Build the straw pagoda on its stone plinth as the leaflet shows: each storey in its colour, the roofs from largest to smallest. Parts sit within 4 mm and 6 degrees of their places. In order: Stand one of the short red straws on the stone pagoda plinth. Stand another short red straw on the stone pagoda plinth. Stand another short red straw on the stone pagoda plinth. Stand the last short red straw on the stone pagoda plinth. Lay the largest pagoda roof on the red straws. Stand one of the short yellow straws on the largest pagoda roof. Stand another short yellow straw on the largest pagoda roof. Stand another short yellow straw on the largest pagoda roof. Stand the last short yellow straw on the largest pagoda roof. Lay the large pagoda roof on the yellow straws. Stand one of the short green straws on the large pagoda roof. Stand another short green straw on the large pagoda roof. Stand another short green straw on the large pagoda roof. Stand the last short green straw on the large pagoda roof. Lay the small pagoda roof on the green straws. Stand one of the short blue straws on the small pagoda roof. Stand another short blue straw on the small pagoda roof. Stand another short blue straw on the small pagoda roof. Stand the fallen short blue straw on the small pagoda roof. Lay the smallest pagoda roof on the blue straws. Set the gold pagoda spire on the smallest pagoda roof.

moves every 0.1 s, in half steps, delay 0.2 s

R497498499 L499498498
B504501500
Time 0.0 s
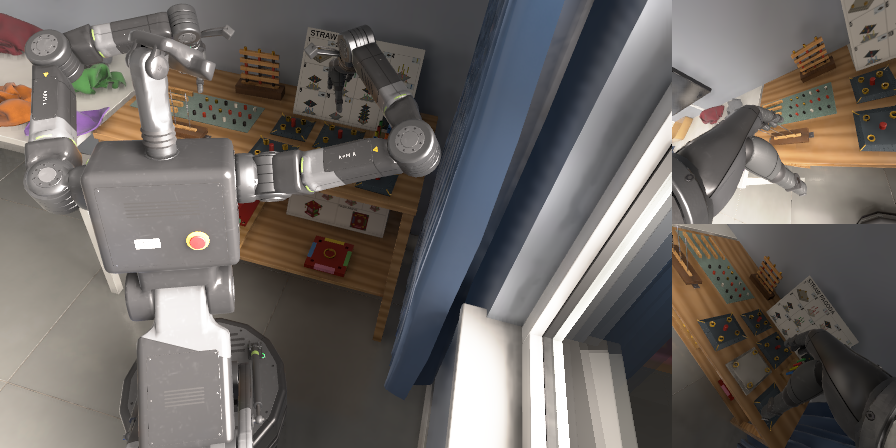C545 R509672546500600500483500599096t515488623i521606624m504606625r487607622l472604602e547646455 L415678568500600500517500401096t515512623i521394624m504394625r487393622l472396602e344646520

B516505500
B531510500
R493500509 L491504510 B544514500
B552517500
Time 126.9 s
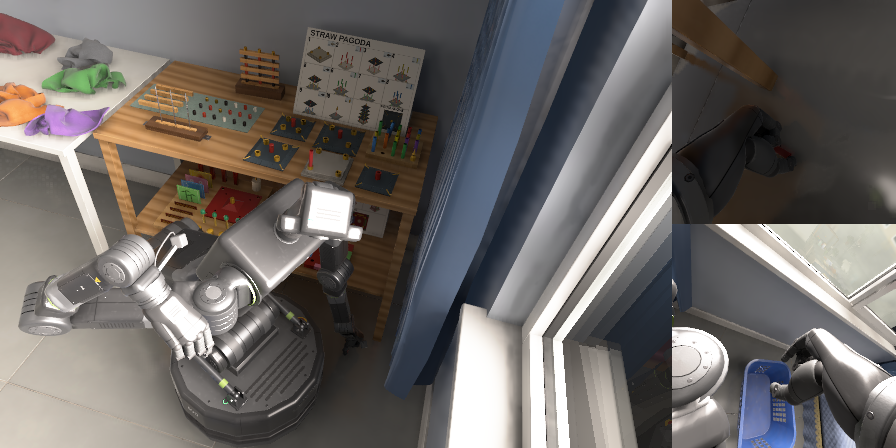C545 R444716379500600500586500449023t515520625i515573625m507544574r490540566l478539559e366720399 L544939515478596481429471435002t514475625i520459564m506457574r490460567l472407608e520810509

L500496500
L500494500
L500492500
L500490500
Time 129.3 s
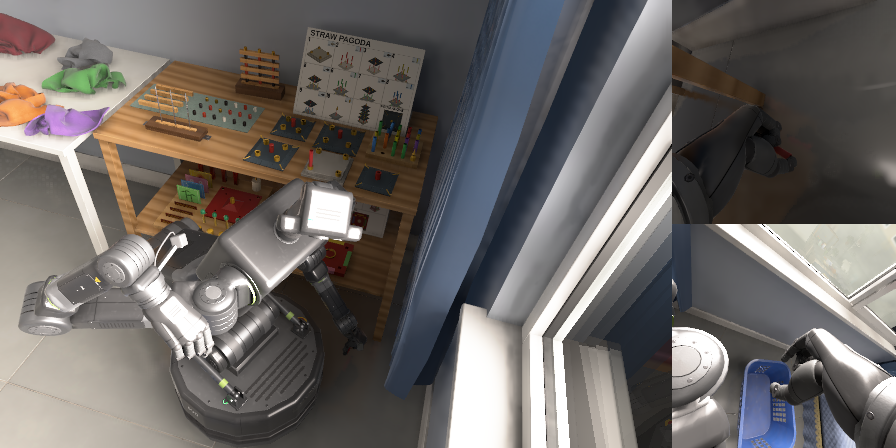C545 R444716379500600500586500449023t515520625i515573625m507544574r490540566l478539559e366720399 L544923504472595488415470457003t514476625i520459564m506457574r490460567l472409608e497806524

L494476455501528502500
L495474453499530503500
L494474451499530503500
L494474451501530502500
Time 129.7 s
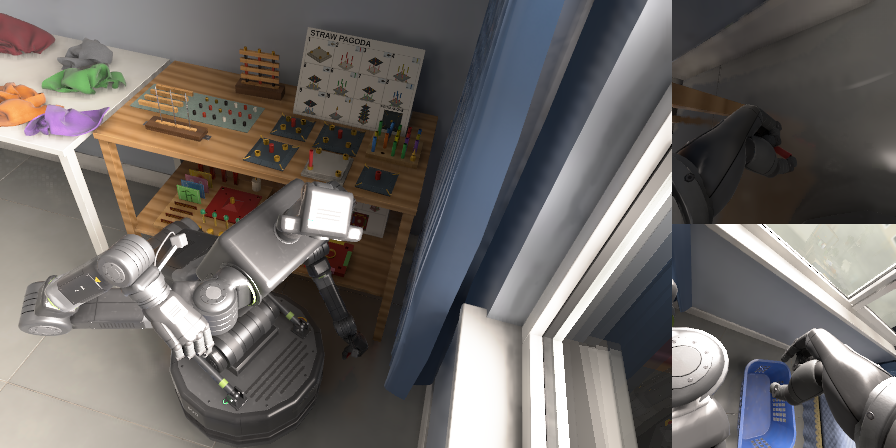C545 R444716379500600500586500449023t515520625i515573625m507544574r490540566l478539559e366720399 L543918495470595495408470474003t514476625i520459564m506457574r490460567l472409608e499805530

L494476451501530502500
L496484467501520502500
hold
hold
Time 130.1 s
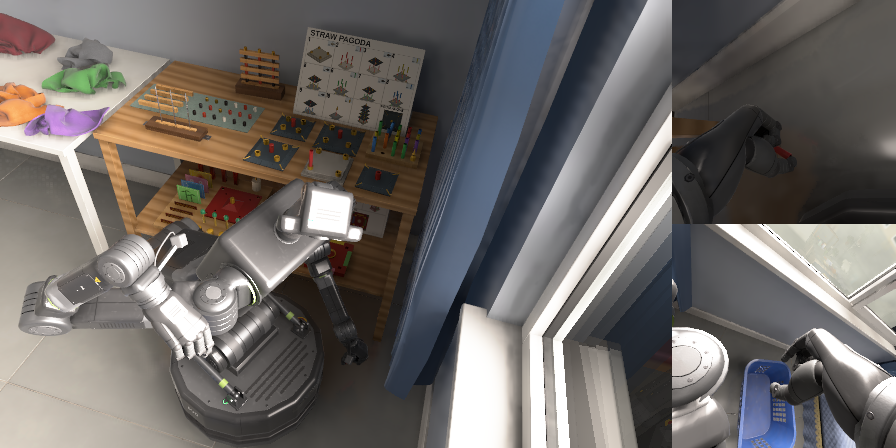C545 R444716379500600500586500449023t515520625i515573625m507544574r490540566l478539559e366720399 L541912485469595502405469495003t514476625i520459564m506457574r490460567l472408608e501805531

hold
L500498500
L499496496498502501500
L496488478498514501500
L495478457500526500500
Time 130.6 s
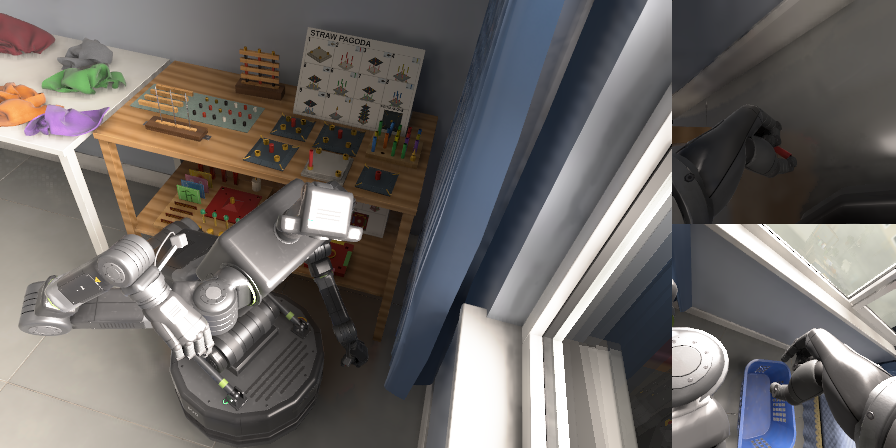C545 R444716379500600500586500449023t515520625i515573625m507544574r490540566l478539559e366720399 L541912483468595503405468498003t514476625i520459564m506457574r490460567l472408608e501805531

L492472445501532502500
L490470444501534502500
L488470447501536502500e526502496
L490468444501536502500e528504496
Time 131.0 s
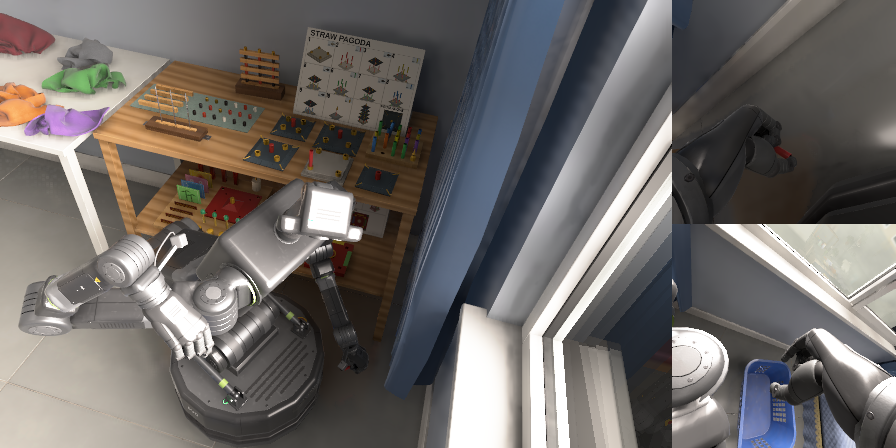C545 R444716379500600500586500449023t515520625i515573625m507544574r490540566l478539559e366720399 L540907475468594509407467515003t514476625i520459564m506457574r490460567l472408608e503805530

L489466442501536502500e527504492
L488466445501536502500
L488464445501536502500
L486464445501536502500
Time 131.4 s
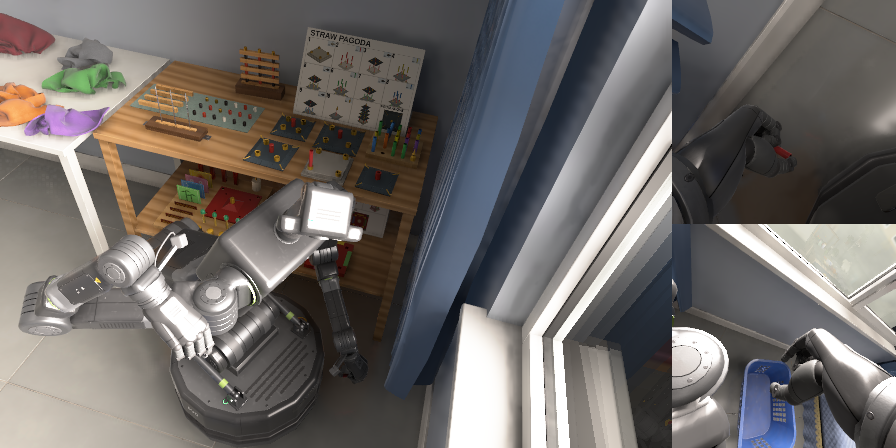C545 R444716379500600500586500449023t515520625i515573625m507544574r490540566l478539559e366720399 L537901463471594518414466538003t514476625i520459564m506457574r490460567l472408608e508806529

L484462446499536503500
L484458446499536503500
L485458450501536502500
L484458451501536504500
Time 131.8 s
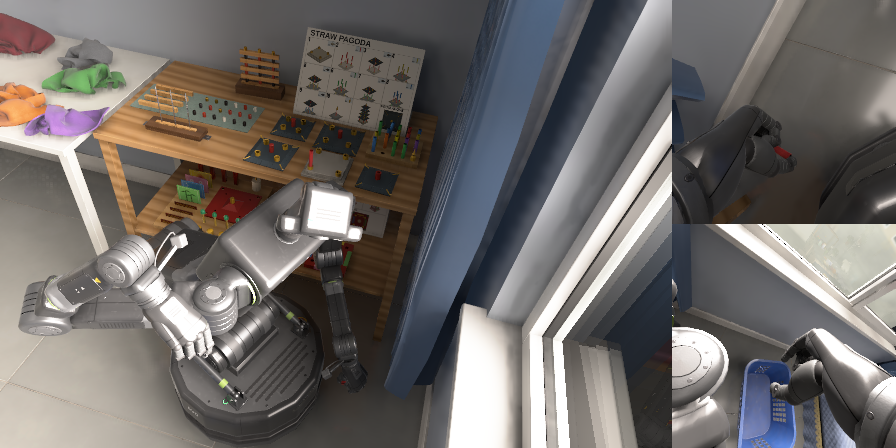C545 R444716379500600500586500449023t515520625i515573625m507544574r490540566l478539559e366720399 L535893452476594525427465559003t514476625i520459564m506457574r490460567l472408608e513807526

L482456451501536504500
L483454455501536502500
L482452458501536502500
L481452460501534502500e531502475
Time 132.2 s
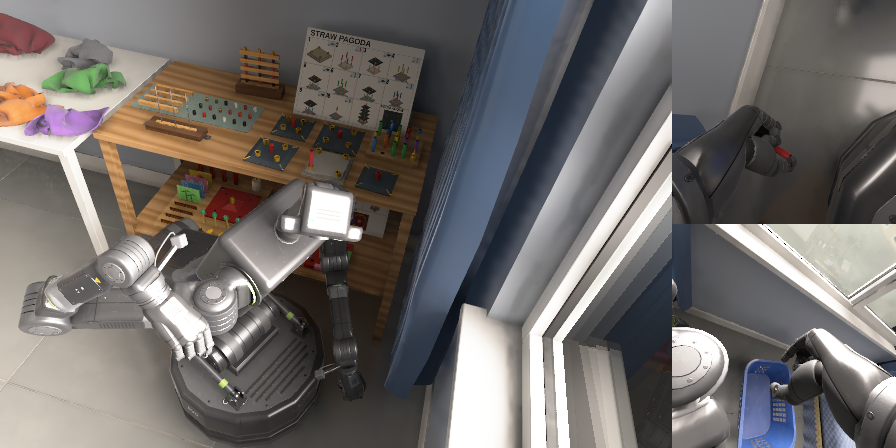C545 R444716379500600500586500449023t515520625i515573625m507544574r490540566l478539559e366720399 L531884442482593532446464576003t514476625i520459564m506457574r490460567l472408608e518808522

L481448462499534503500
L483448466499534503500
L482448468501536502500
L481448471501534502500
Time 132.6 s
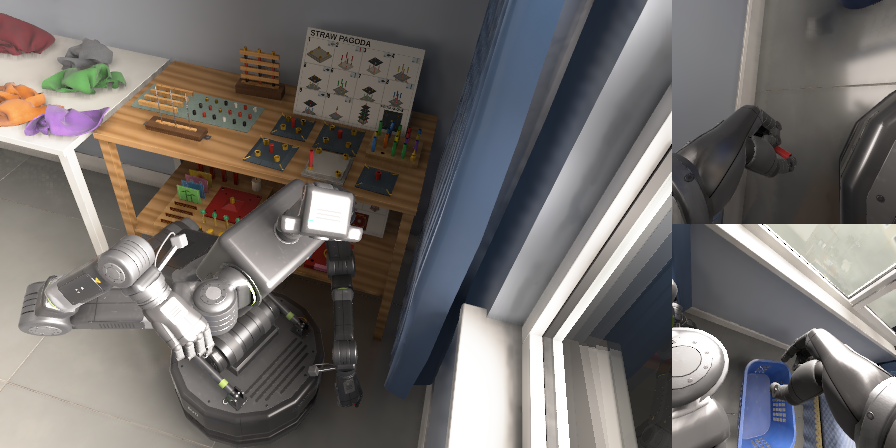C545 R444716379500600500586500449023t515520625i515573625m507544574r490540566l478539559e366720399 L528874434489593535467463587003t514476625i520459564m506457574r490460567l472408608e524808516

L481448477501532502500
L481446479501532502500
L481446484501532502500
L482446486501530502500
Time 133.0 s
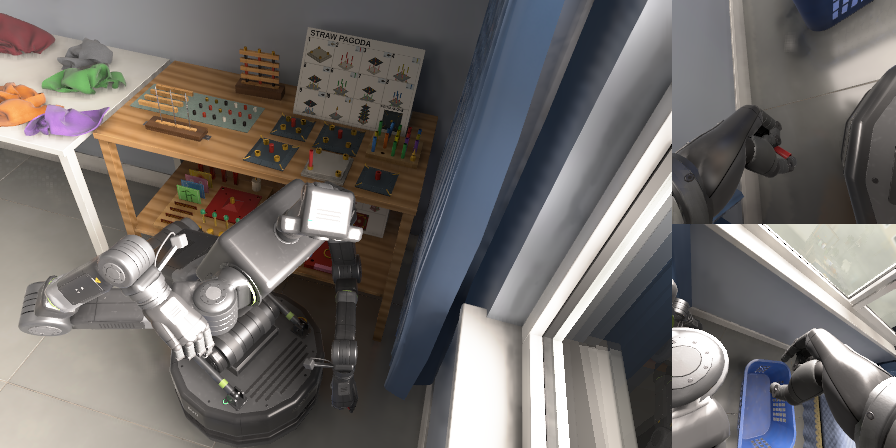C545 R444716379500600500586500449023t515520625i515573625m507544574r490540566l478539559e366720399 L524864428497593538489462592003t514475625i520459564m506457574r490460567l472407608e529808511

L483448489501530502500
L484448491501530502500
L483450496501528502500
L483452496501526502500
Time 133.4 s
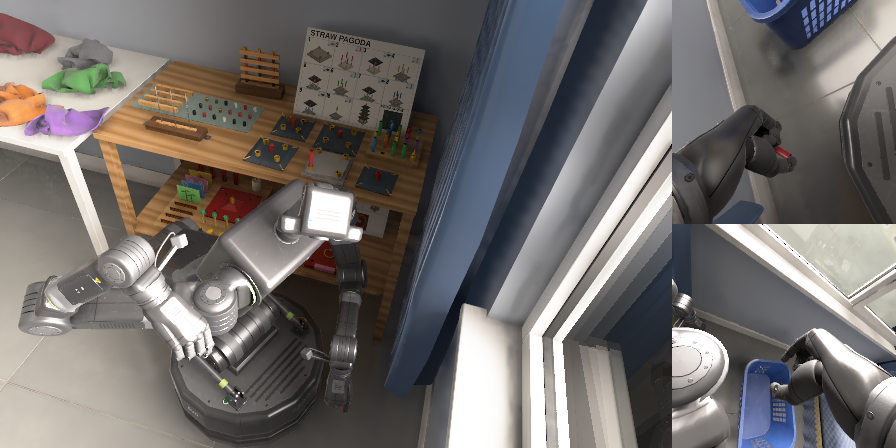C545 R444716379500600500586500449023t515520625i515573625m507544574r490540566l478539559e366720399 L521853426505592538510462592003t514475625i520459564m506457574r490460567l472407608e533808506

L487454499501526502500
L487456500501524502500
L485456501501524502500
L486460503501522502500e531488475
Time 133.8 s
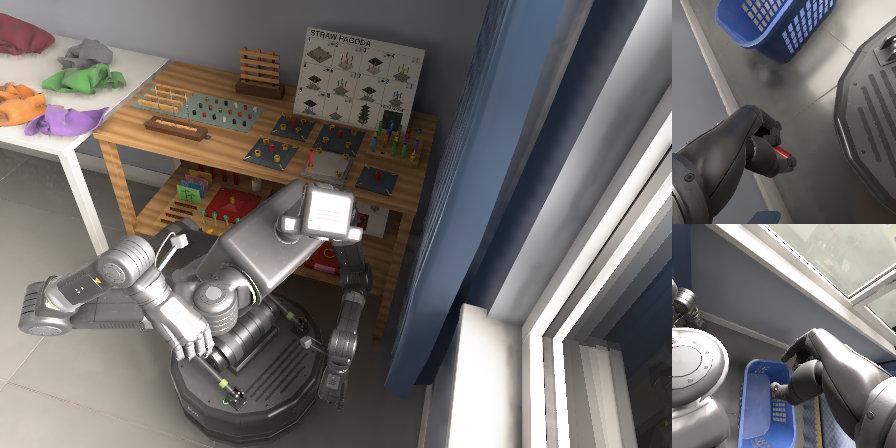C545 R444716379500600500586500449023t515520625i515573625m507544574r490540566l478539559e366720399 L518843425511592536528462588003t514475625i520459564m506457574r490460567l472407608e537807502

L489462504501520502500e544482475
L491466505503518501500e535484478
L489468506501518502500
L491470505500516500500
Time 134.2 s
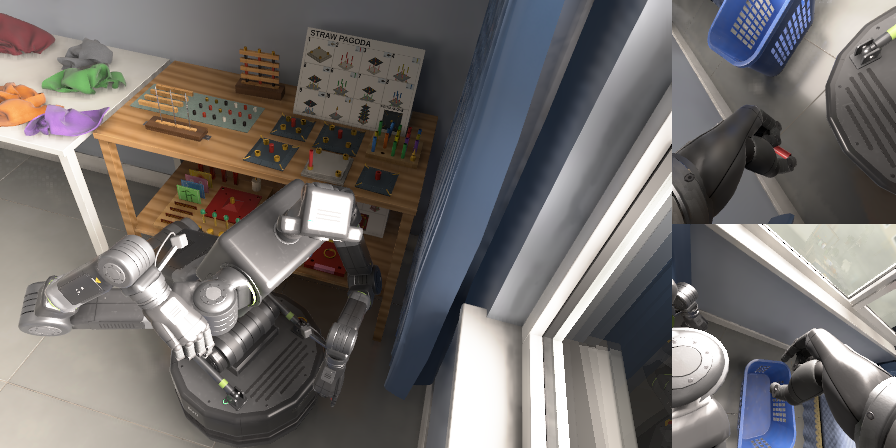C545 R444716379500600500586500449023t515520625i515573625m507544574r490540566l478539559e366720399 L515835425516592535542462582003t514475625i520459564m506457574r490460567l472407608e543804497

L495482504500510500500
hold
hold
hold
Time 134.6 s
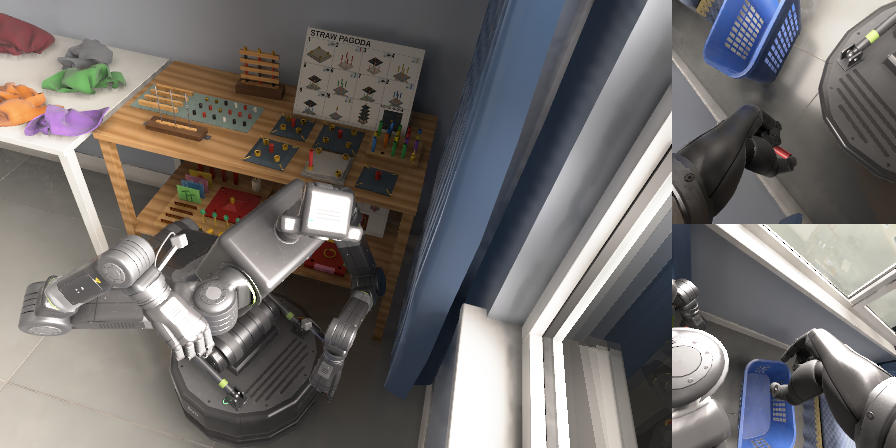C545 R444716379500600500586500449023t515520625i515573625m507544574r490540566l478539559e366720399 L514831426519592533550461578003t514475625i520459564m506457574r490460567l472407608e546803494

R497490503 L500490500e497492499
R496480506499500498500e495486491 L500478500e498478501
R496468506e491474486 L500468500e497460503
R498462505e487458488 L500460500499500498500e495444508
R497454503498500501500e484444491 L503452501e493434511
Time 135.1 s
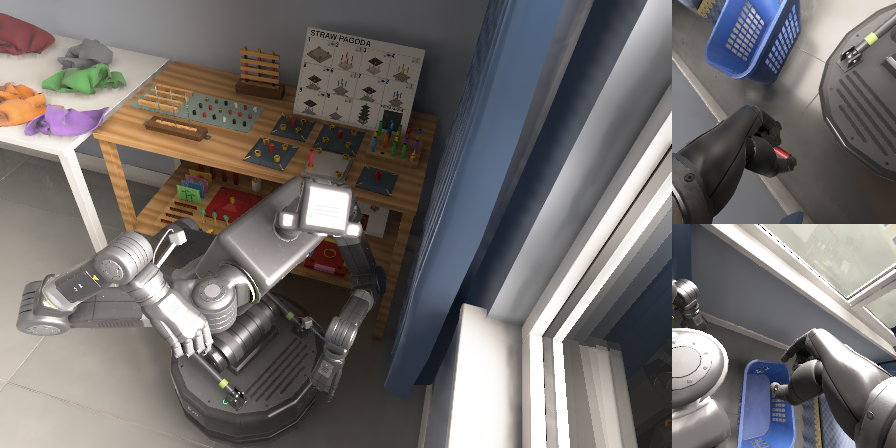C545 R443713379501600500586499449023t515520625i515573625m507544574r490540566l478539559e366719399 L514828425519592533550462578003t514475625i520459564m506457574r490460567l472407608e545801494

R497444503497500499500e484436491 L501444502e493430509
R499444503e486436490 L501446502e495432508
R501450502e485438493 L500450500e493434509
R501452502e485438495 L500452500e493434509
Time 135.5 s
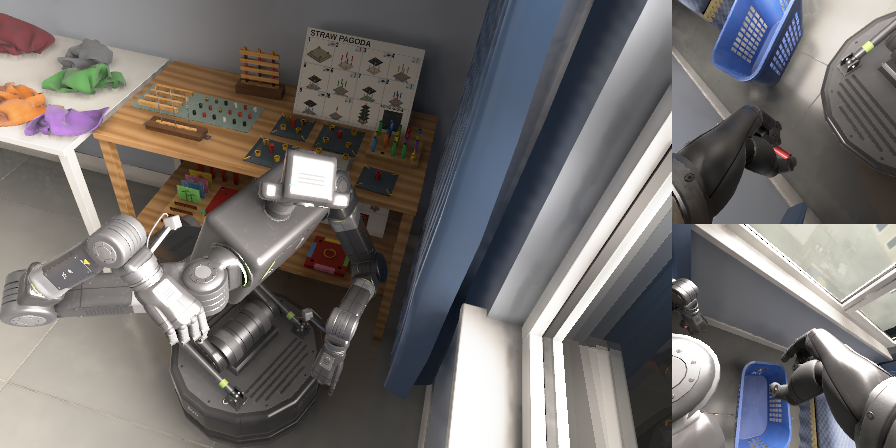C545 R443703380501600499586498449023t515520625i515573625m507544574r490540566l478539559e363708397 L515817425520592533549461578003t514475625i520459564m506457574r490460567l472407608e544788496

R501452504e485440495 L500452500e491434510
R501454504e485440495 L501454502e491436510
R503454501e488442496 L501456502e491438510
R502456499e488444496 L501458502e493440509
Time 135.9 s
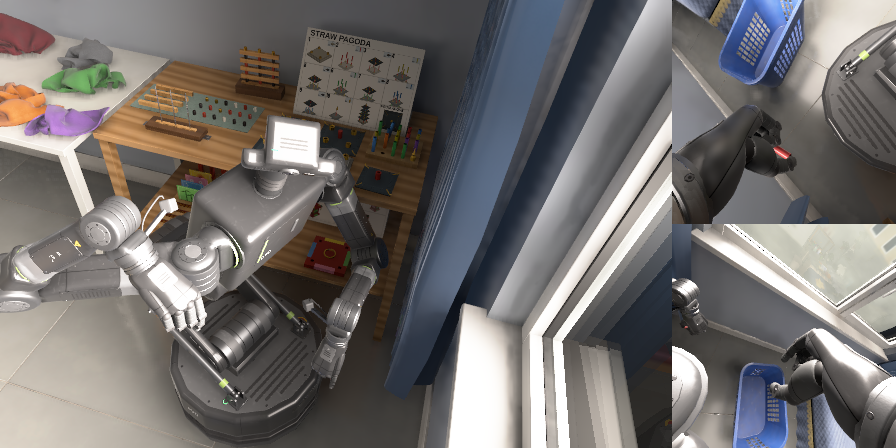C545 R442693380501600499586498449023t515520625i515573625m507544574r490540566l478539559e360694395 L515807425520592533549461578003t514475625i520459564m506457574r490460567l472407608e543774497

R501456502e488444496 L501458502e492442507
R503454501e490442495 L501454502e492442507
R503456501e490444497 L500456500e492442507
R503458501e490446497 L500460500e491444505
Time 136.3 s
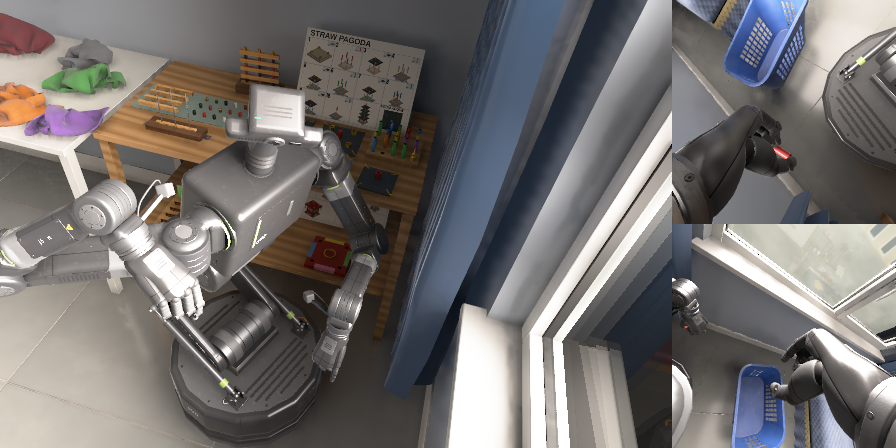C545 R443684380501600499586498449023t515520625i515573625m507544574r490540566l478539559e357682394 L515798425520592533549461578003t514475625i520459564m506457574r490460567l472407608e541761499

R503456501500500500500e490444497 L500458500e491444505
R503456501e492444497 L499458503e489446506
R503458501e492446497 L501460502e489446506
R504458500500500500500e492446497 L501460502e491446505
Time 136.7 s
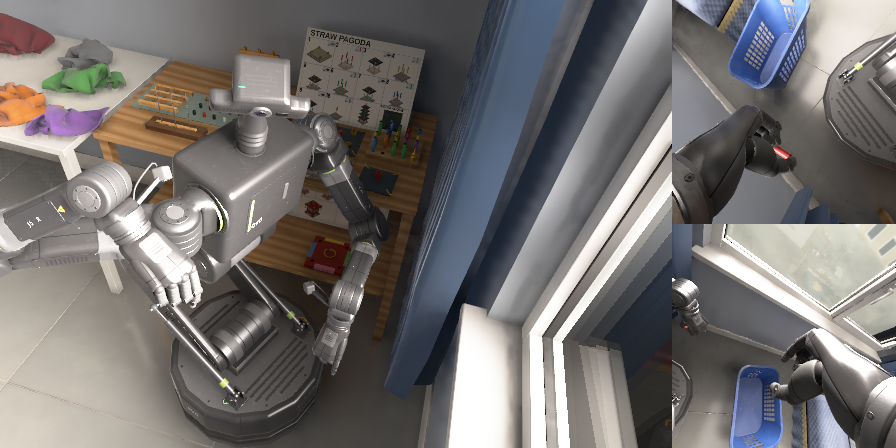C545 R443675379501600499586499449023t515520625i515573625m507544574r490540566l478539559e355670393 L514789425520592533549461578003t514475625i520459564m506457574r490460567l472407608e539749500

R504454500e492442497 L500456500e493446503
R504456500e494444496 L500458500e491448504
R504456499501500502500e495444498 L501458502e491448504
R504462499e494446500 L501462502501500502500e491450504
